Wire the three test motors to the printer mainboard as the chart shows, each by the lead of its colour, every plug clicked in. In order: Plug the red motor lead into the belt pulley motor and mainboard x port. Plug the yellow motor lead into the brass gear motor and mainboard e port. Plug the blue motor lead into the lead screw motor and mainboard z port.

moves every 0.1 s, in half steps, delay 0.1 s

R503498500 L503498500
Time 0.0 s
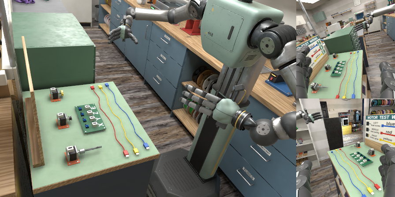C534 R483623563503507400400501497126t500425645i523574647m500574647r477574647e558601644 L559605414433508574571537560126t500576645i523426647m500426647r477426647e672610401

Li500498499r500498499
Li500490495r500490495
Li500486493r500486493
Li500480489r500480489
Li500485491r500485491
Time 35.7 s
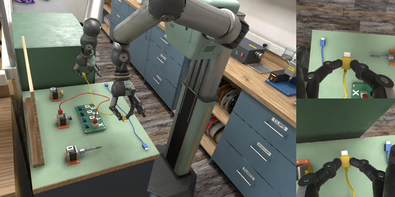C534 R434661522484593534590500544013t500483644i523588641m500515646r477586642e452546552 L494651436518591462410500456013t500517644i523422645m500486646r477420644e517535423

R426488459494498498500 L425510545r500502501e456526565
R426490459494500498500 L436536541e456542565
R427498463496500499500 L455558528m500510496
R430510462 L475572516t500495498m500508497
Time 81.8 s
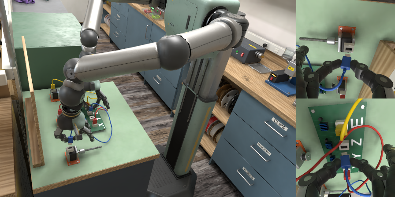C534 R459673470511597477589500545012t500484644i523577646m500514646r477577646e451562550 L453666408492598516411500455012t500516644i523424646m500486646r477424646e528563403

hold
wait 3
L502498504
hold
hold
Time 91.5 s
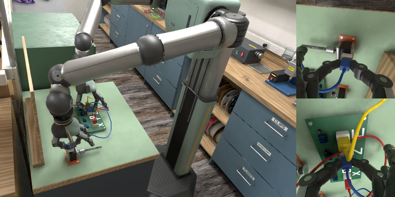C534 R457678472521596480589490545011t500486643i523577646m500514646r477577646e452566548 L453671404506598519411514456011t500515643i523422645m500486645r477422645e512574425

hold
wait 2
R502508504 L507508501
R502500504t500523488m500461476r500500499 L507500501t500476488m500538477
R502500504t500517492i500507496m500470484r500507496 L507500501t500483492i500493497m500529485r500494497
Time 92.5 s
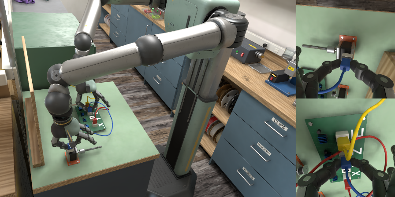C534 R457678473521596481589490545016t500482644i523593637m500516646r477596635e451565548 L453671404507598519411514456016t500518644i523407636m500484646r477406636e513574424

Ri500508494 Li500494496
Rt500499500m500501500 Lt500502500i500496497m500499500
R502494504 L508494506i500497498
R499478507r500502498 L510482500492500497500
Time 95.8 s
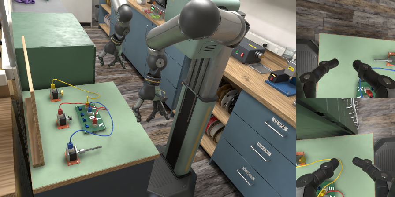C534 R465650538470594514587521544025t500478645i523603629m500521647r477601631e452534570 L519649431493595468412479456026t500523645i523399631m500479646r477398629e539537398

hold
hold
hold
hold
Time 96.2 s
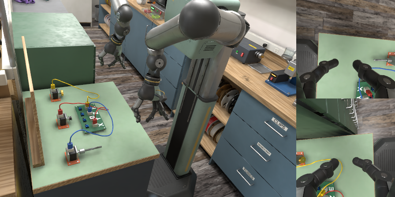C534 R465650538470594514587521544025t500478645i523603629m500521647r477601631e452535570 L518650430494595468412479456026t500523645i523399631m500479646r477398629e539537398

hold
hold
hold
hold
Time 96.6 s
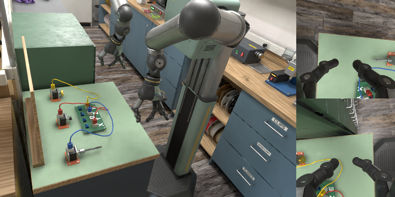C534 R465650538470594514587521544025t500478645i523603629m500521647r477601631e452535570 L518650430493595468412479456026t500523645i523399631m500479646r477398629e539537398

hold
hold
hold
hold
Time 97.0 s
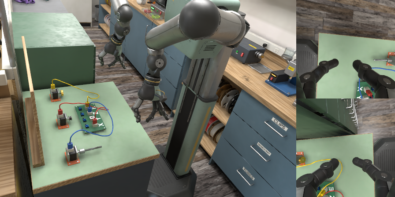C534 R465650538470594514587521544025t500478645i523603629m500521647r477601631e452535570 L518650430493595468412479456026t500523645i523399631m500479646r477398629e539537398

done
